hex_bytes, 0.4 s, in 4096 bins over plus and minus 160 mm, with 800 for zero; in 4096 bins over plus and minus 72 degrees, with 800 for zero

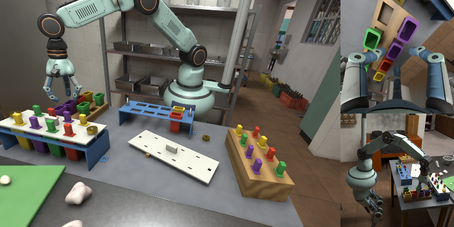R -397 274 627, 0 100 0, -99 0 17, 58, tips 0 -37 146, 32 18 146, -32 19 147. Base. Camera 383, 4 45 89, 100 -8 0

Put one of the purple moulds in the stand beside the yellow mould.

7FD8078748008008009B38008218007E17F38038217ED800800800800
